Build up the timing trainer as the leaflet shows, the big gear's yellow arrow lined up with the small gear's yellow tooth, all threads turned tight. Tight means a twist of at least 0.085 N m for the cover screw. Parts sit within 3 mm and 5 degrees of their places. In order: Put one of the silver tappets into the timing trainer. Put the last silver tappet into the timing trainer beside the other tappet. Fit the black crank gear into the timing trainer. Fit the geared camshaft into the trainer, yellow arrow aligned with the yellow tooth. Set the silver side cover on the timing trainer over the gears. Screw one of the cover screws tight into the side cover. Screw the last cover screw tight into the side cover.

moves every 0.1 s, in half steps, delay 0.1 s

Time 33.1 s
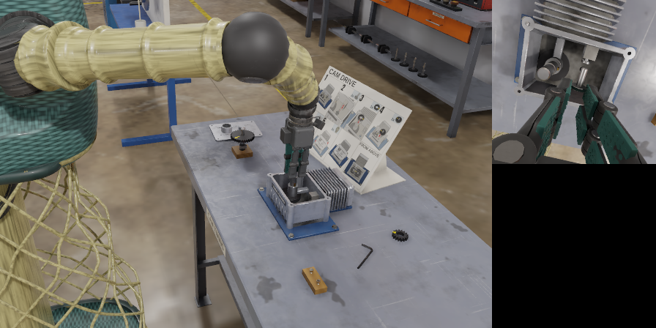C531 R539685550498600500530501405018e504566453

R501534496e505520504
R500514500
hold
hold
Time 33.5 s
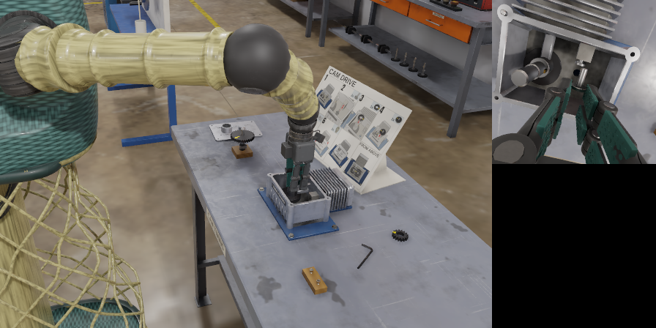C531 R540693547500600500531500405018e505570452

hold
R499518502
R499534502498498499500
R499542502
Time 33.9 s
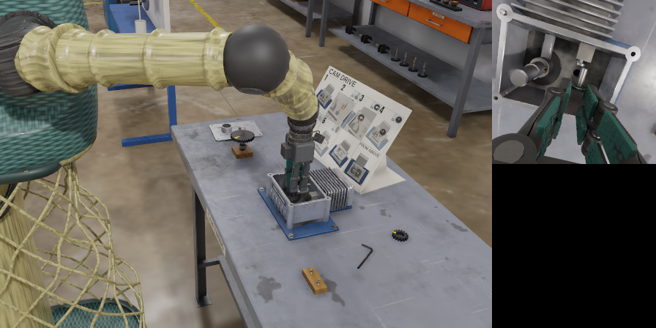C531 R540694547500600500531500405018e505571453

R500538500500500500500e506522508
R498532499e504524501
R500522500
R499514502
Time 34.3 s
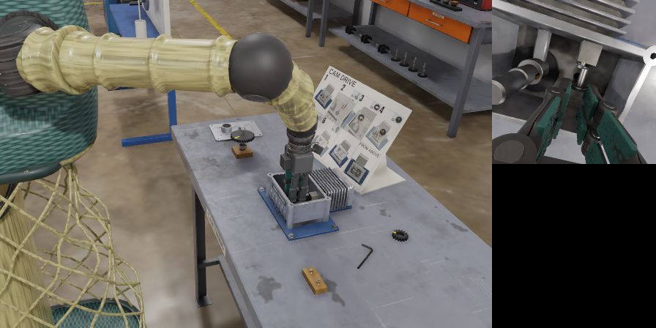C531 R540703547499600500532500405018e507576455

R499510502
R501504502
R504500501
R506500502
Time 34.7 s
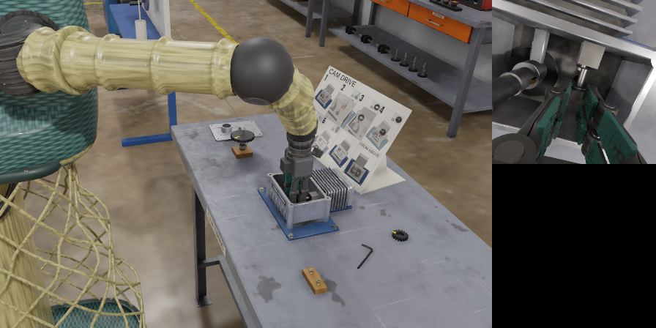C531 R541705548500600500532500405018e507577456

R508500502
R509500505
R511498505
R515498506
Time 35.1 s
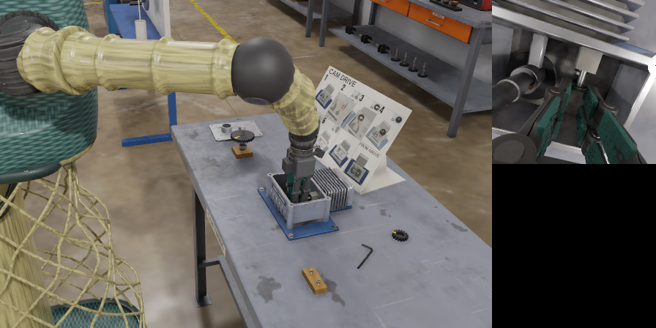C531 R542705548499600500532500405018e508577457

R515500506
R512500503
R508500502
hold
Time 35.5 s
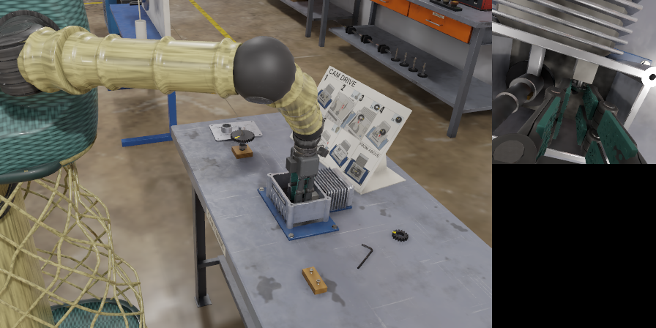C531 R545705549500600500532500405018e508577458

R499500502
hold
hold
R500500500500500500510
R500500500500500500509
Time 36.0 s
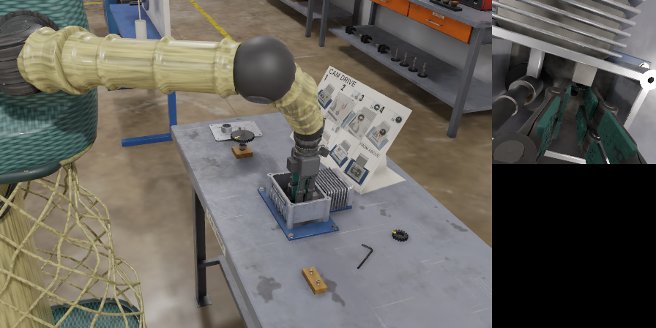C531 R545705549500600500532500405018e508577459

hold
hold
R498498501
hold
hold
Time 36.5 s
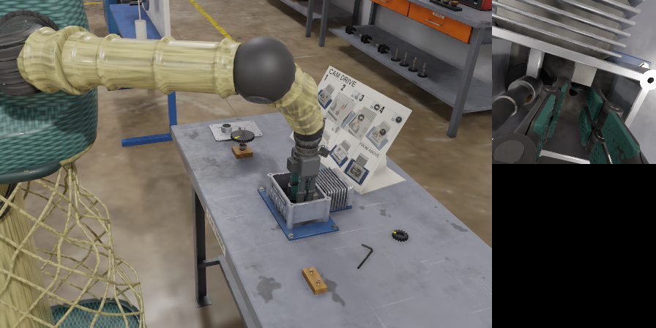C531 R545705549500600500532500405027e508577459

hold
R500482500e496498491
R500462500
R502442501
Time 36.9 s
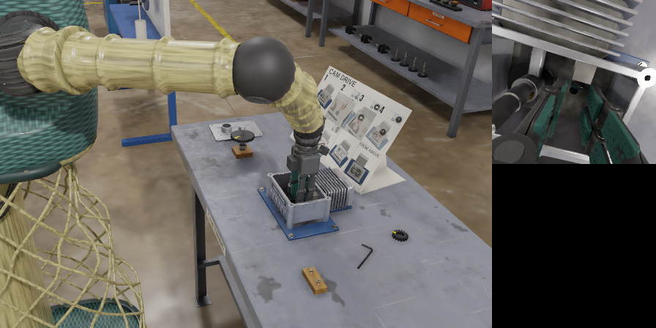C531 R545703549500600500532500405027e508577458

R504430501500504500500
R516436496500518500500e488470482
R532452490500532500500e493482490
R548468482499548502500e497488497
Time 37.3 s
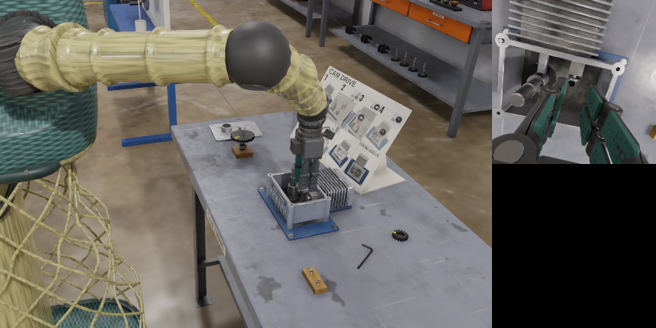C531 R548689548500600500523500403027e506570454

R562480478500562500533e499494502
R569490476500568500500e503504505
R567496475500568500500e506506510
R567502477498568499500e506506514
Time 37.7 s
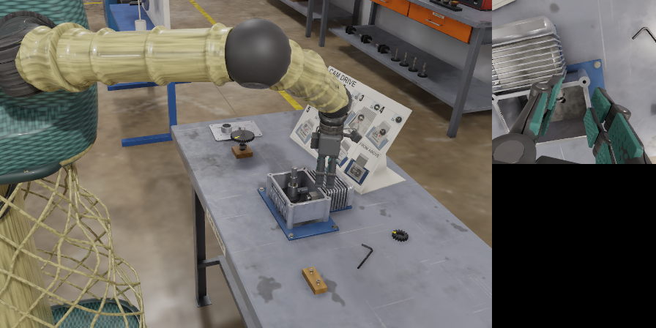C531 R561686543499600500477500403053e505569454

R567508477499566498500e508510517
R567512477501566498500e509512519
R569512476501568498500e511514522
R567516477498568499500e511518526
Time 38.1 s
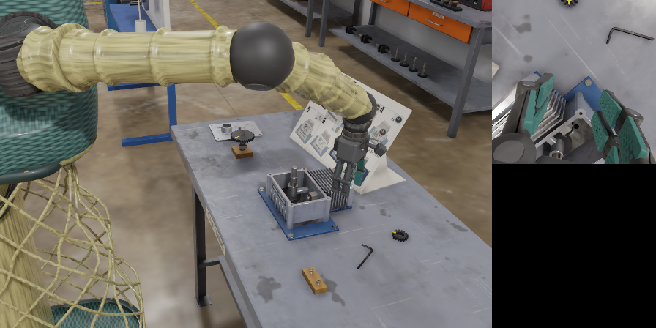C531 R576688538500600500432500427060e507571458

R567518477498566499500e513524528
R567524477501566498500
R567526475501568498500
R565530476499568498500
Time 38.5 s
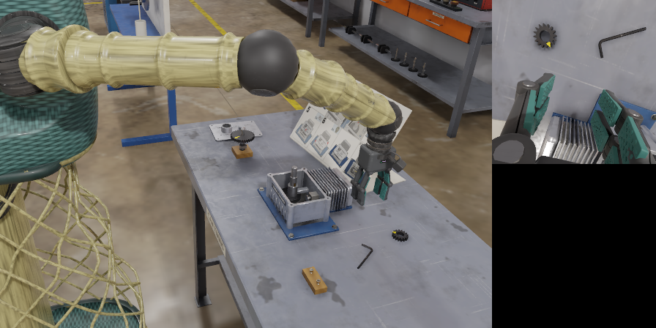C531 R591692533499600500405499470060e510576464

R567534477499566498500
R566542479499564498500e515554544
R564546478499564498500
R551552481499554498500
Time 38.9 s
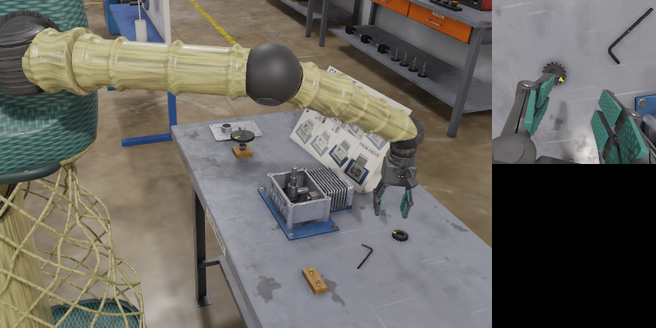C531 R606700528499600500402499519060e513585473

R540552484499540498500
R523546492501524498500
R511534499501510498500
R502518499499504498500
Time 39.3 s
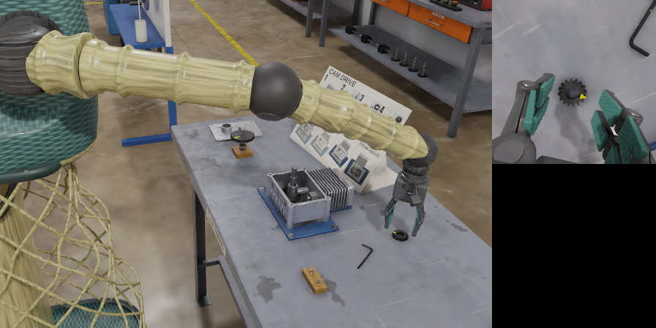C531 R613710525499600500410499544060e515597482

hold
hold
hold
hold
R499508502
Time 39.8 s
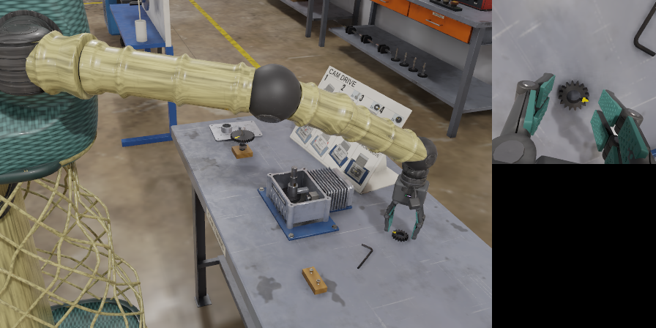C531 R613712525500600500411500545060e515599483

R501518504
R499520504
R499518502
R500514500
